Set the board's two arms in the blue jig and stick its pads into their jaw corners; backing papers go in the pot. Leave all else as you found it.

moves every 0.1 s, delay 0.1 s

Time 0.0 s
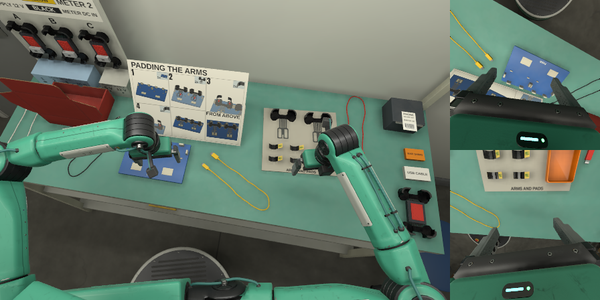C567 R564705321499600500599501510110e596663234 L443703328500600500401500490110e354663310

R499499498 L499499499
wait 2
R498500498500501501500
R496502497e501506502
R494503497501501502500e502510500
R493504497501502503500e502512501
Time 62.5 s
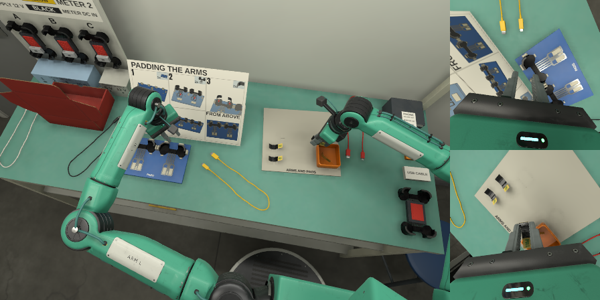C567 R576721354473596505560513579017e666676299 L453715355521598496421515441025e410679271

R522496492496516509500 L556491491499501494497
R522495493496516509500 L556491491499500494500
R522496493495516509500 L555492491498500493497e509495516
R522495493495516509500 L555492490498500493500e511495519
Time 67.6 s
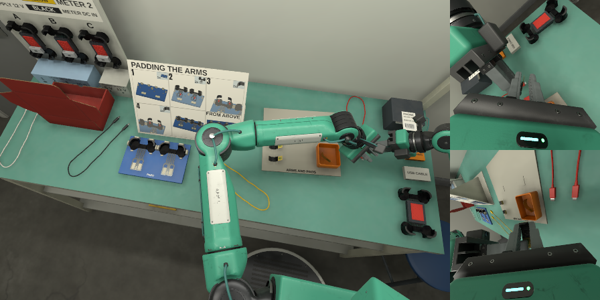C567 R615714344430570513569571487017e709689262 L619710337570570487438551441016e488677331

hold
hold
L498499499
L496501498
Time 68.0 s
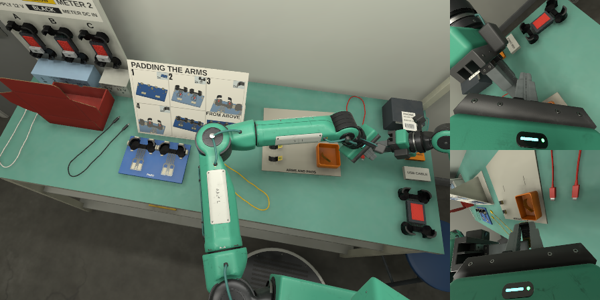C567 R615714344430570513569571487017e709689262 L619710337570570487438551441000e489677331

L494503497
L493504496
L492504496
L490507496
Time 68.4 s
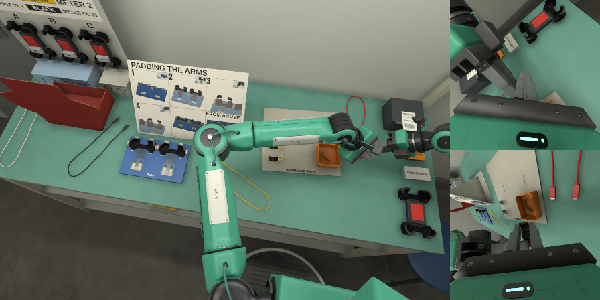C567 R615714344430570513569571487017e709689262 L617712336570570487438552441000e487678331

L488510496
L488509497
L489508497
Le494500499
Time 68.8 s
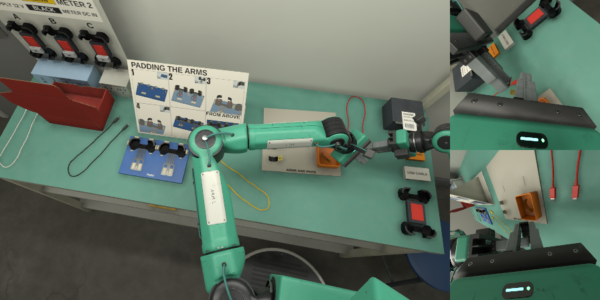C567 R615714344430570513569571487017e709689262 L613716335570570487438551441000e483679330

hold
hold
hold
L497501500500499502500
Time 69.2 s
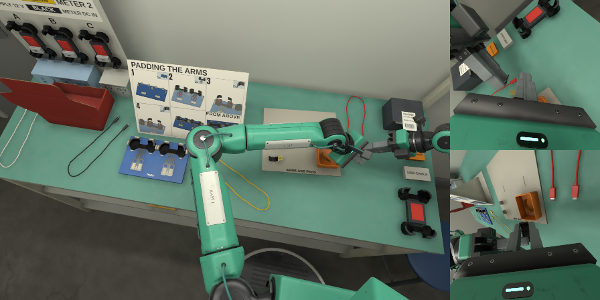C567 R615714344430570513569571487017e709689262 L612716335570570487438551441000e482679330

L494503502499498504500
L490506506498496507500
L486509509497494511500
L482512511497493514500
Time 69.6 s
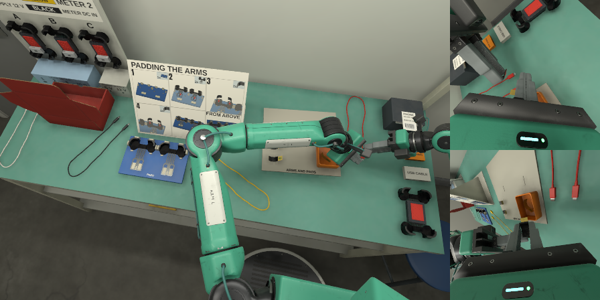C567 R615714344430570513569571487017e709689262 L609719337565575489437545437000e482677330

L480514512496492515500
L480514512497491515500
L480514512498490515500
L481513511498490515500
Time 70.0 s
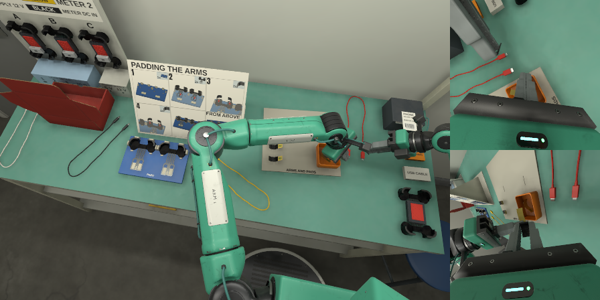C567 R615714344430570513569571487017e709689262 L601725342549587491438528427000e483672329

L483514510498491514500
L488518507499494510500
L492521505500497505500
L495520502
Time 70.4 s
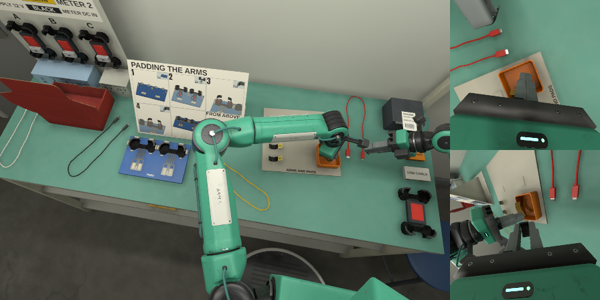C567 R615714344430570513569571487017e709689262 L596732346535594493443515420000e486669330

L497514500500499500514
L499507499
L499502499
hold
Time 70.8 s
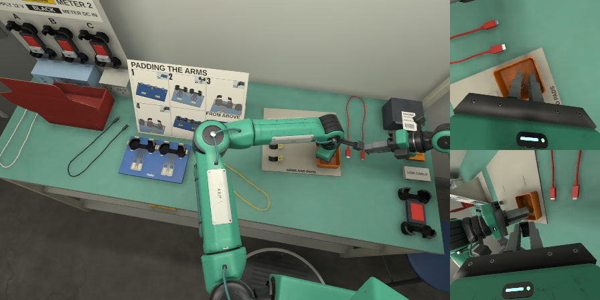C567 R615714344430570513569571487017e709689262 L595737346534594493443515419014e486672330

L499498499
L500493499
L500486499
L502478499500499499500e502488499
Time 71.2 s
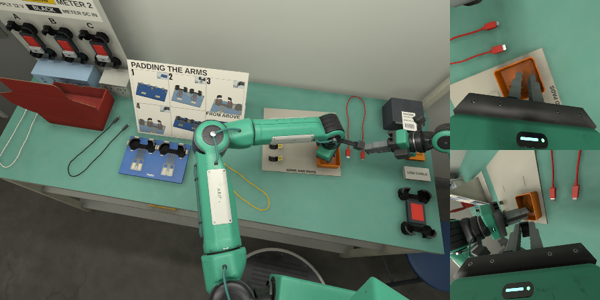C567 R615714344430570513569571487017e709689262 L595736346534594493443515419014e486672330

L504474499499497498535
L508475499496493494500
L510480499493490490500
L512482500491488488500
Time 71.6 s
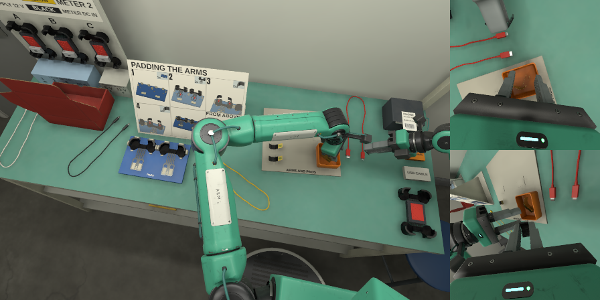C567 R615714344430570513569571487017e709689262 L598726346540591492450515415049e486667329

L513482499491488488500
L515482499490489488500
L515481499490489488500
L514483499490489489500
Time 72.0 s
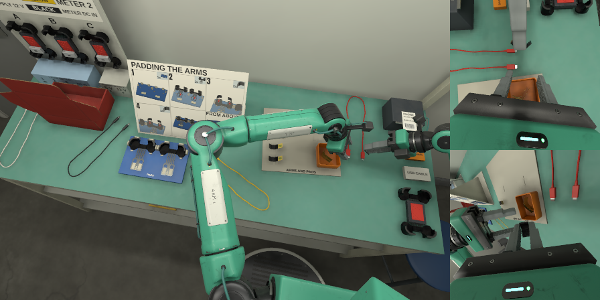C567 R615714344430570513569571487017e709689262 L604719346557581489468510406049e483671329

L514483498490490490500
L515485498492493492500
L516486497495496495500
L515488497
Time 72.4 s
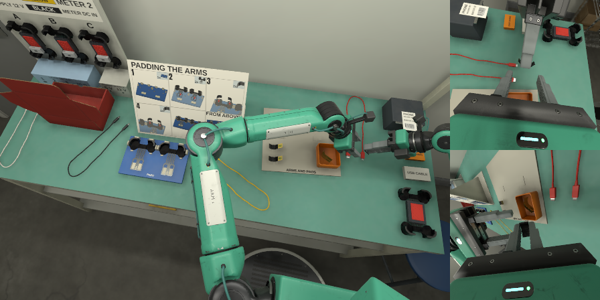C567 R615714344430570513569571487017e709689262 L610712346569572487480501402049e482674330

L512490497
L507495497500500499500
hold
L499499499
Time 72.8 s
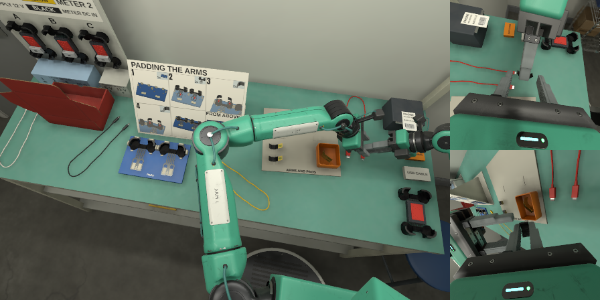C567 R615714344430570513569571487017e709689262 L615710345570571487481500402049e487673330

hold
L499499499
L500502499501501500500
L502504498502501500497
L503504498
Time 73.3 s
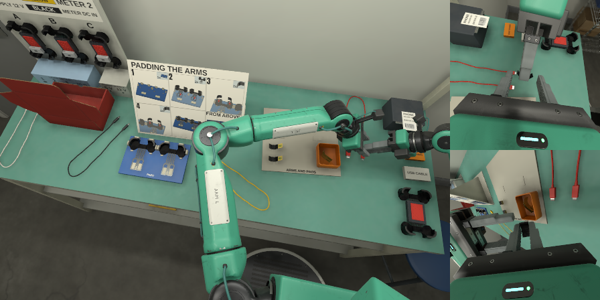C567 R615714344430570513569571487017e709689262 L615710345570570487481501402049e487673330

L503503498500500500497
L502502498
hold
hold
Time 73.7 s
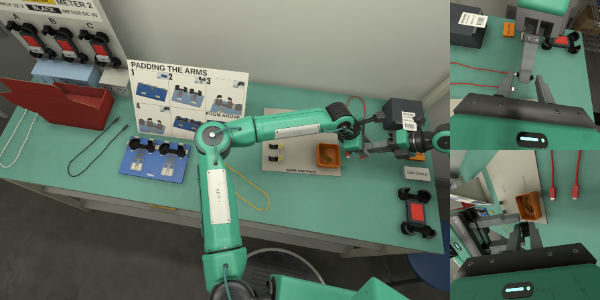C567 R615714344430570513569571487017e709689262 L617712345570571487480501402044e488674331

L498499499500500500497
hold
L499499500500500500497
hold
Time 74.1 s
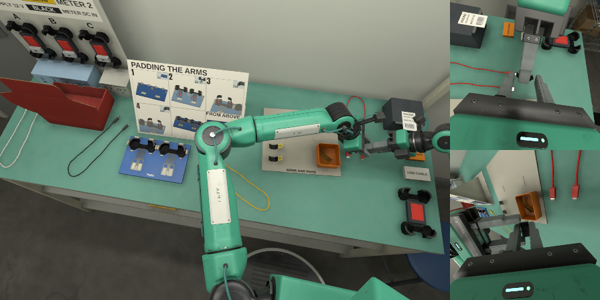C567 R615714344430570513569571487017e709689262 L617712345570571487480501402041e488674330

L499499499501500500497
hold
L499499499500500500497
L499499499
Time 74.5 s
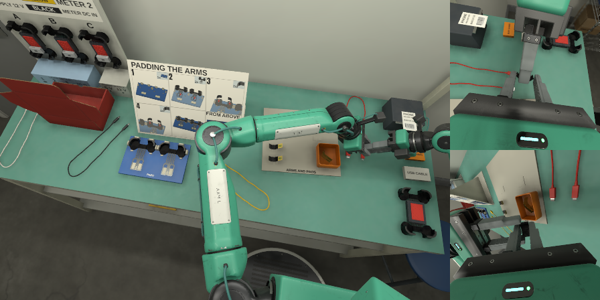C567 R615714344430570513569571487017e709689262 L617712345569571487480502402035e488674330

hold
L499499499500500500497
hold
hold
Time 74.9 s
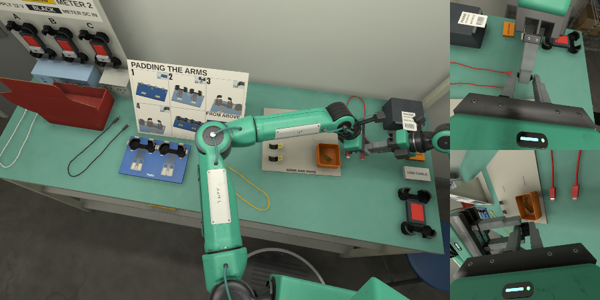C567 R615714344430570513569571487017e709689262 L617712345569571487480501402032e488674331

hold
R499499500500500500511
L498499499
hold
L498499499501500500497
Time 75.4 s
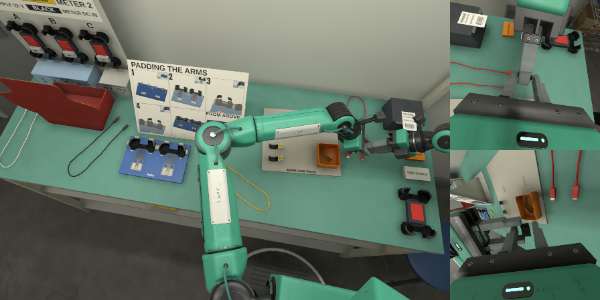C567 R615714344430570513569571488028e709689262 L617712345569571487480501402031e488674331

R501497498 L496501500500500500500
R505493497 L491504501e493501499
R510487497 L485504502498497501500e490501499
R516481496 L481500503495494502500e487498498
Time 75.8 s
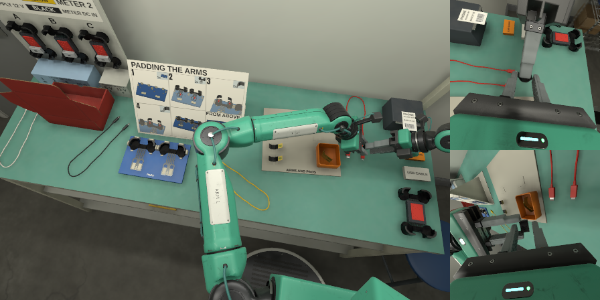C567 R617713344430570513569571487028e709689261 L614713346569571487481501402030e487674330

R516480495 L477495503492491504497
R513485495 L473492504489488506500
R506490497500499499505 L469492504488486507500
R497496499501498498500 L466497503488485507500
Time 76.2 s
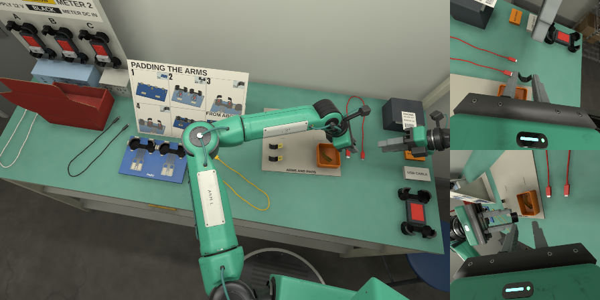C567 R624706342430571513569571487028e712686258 L604711347567574488496487401029e480671329

R487501500504495496500 L464499503488484507500
R479504501506492493500 L464501502488484507500
R474505501508489491500 L464501502488484507500
R471506502509488490500 L465501502488485507500
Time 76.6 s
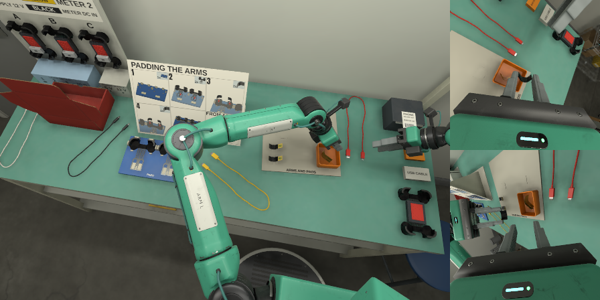C567 R618707343434575512575566498033e710685261 L590711348562578489521470407028e469666325

R469506502509487490500 L464501503488484507500
R469506501508486490500e481492526 L465501502489484507500e478491489
R469505501508486490500 L465501502490484506500e478491488
R469505501508486490500 L465501502490483506500
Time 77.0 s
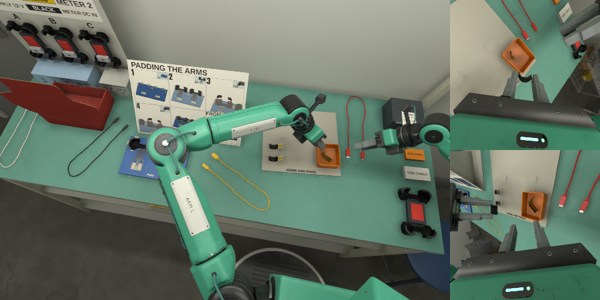C567 R605710343443582510582554522033e703683271 L575712349558581489544458421028e459663320

R470505501508486490500 L465501502489483507500
R470506501507485490500 L465501503490483507500
R470506502506485490500 L465501502490483507500
R470505502506485491500 L465501502490483507500
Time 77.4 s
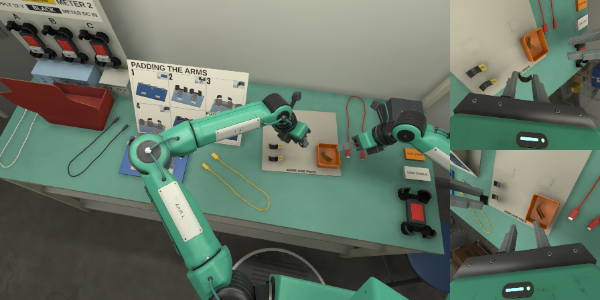C567 R593713344454588508581538545033e693680282 L560713350553584491566452442028e450661314

R470505501506484491500 L466501502491483506500
R471506500505484491500e469491523 L466501502491483506500e484495487
R470505501505484491500 L466501502491482507500
R470504501504484491500 L466500502492482507500
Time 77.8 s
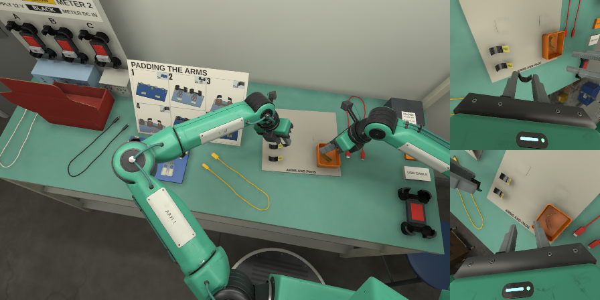C567 R580715345464593506572523565033e680677291 L545714351548587491582452468028e441659308

R471505501504484491500 L466501502492482506500
R471505501504484491500 L466501502492482506500
R471505500503483491500 L466501502492482506500
R471505500502483492500 L466500502493482507500
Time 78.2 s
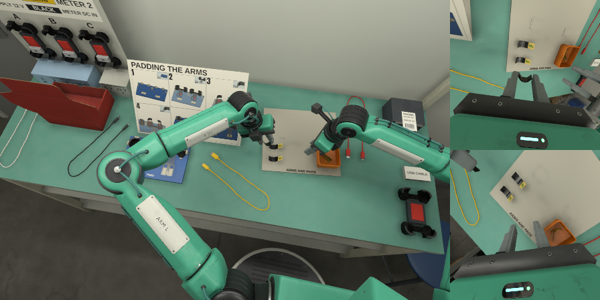C567 R567718345476597504556510582033e666674299 L530715352543590492590457497028e434658301

R471505501502483492500e460493514 L466501502493481507500e488498487
R471505501502483492500 L467501502493481506500e489497487
R472505500501483492500 L466501502493481506500
R472505500500483492500 L466500502493481506500
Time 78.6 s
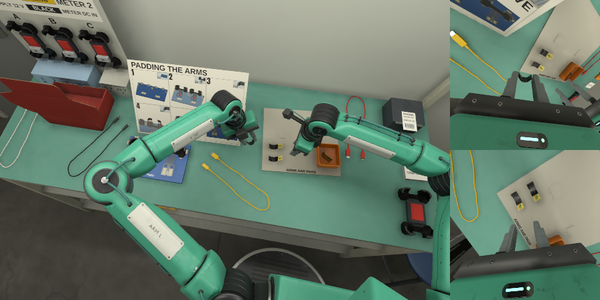C567 R555721346487599502535503594033e649671305 L516716353537592493590466527028e428658295

R476507501500483492500 L466500502494481506500
R480510500500484492500 L466501502494481506500
R484517500500488494500 L466500502495481506500
R487525499 L467500502495481506500
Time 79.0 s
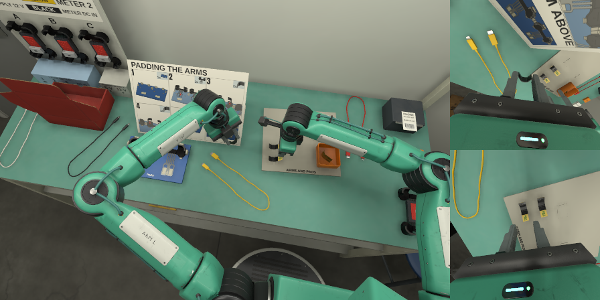C567 R545725346499600500512500599033e632671308 L501716354532595494581476554028e423659288

R492527499 L467501502495481506500
R497522499e495511501 L467500502495481506500
R500513499 L466500502496480506500
R501505499 L466500502496480505500
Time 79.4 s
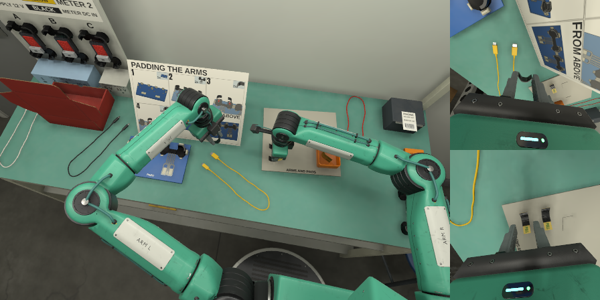C567 R542735346500600500509500600033e627676308 L486717355526596495563487576028e418662283

L466500502496480505500
L466501502497480506500
L466501502497480506500
L466500502497481505500
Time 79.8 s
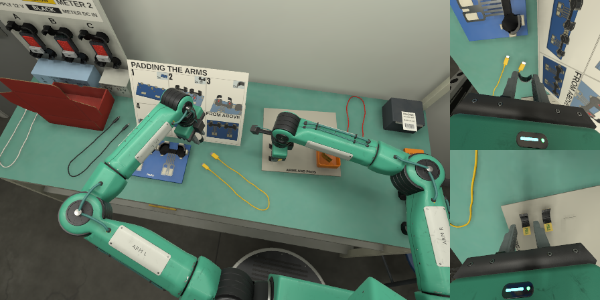C567 R542736346500600500509500600033e627677308 L471718356520598497539495592028e415664277

L466500502497480505500
L467500502498480505500
L466500502498480505500e495510493
L466500502498480505500e496510495
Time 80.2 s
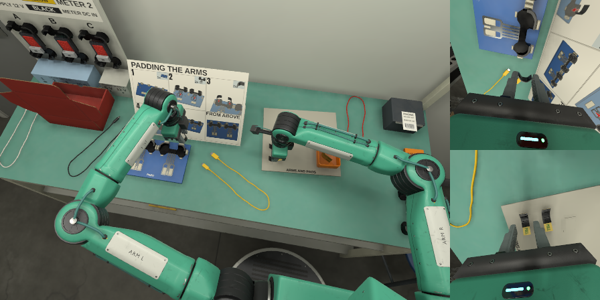C567 R542736346500600500509500600033e627677308 L457718357515599498510501599028e412667273

L466501502498480505500
L466500502499480505500
L466500502500480505500
L466500502500480505500
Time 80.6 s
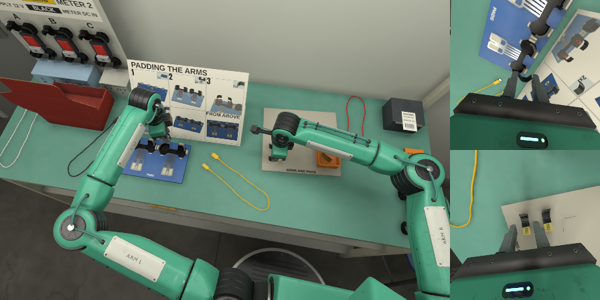C567 R542736346500600500509500600033e627677308 L442719358509600499480503598028e410671270

L467500502500479505500
L467500502500479505500
L470504501500482505500
L475510501500485504500
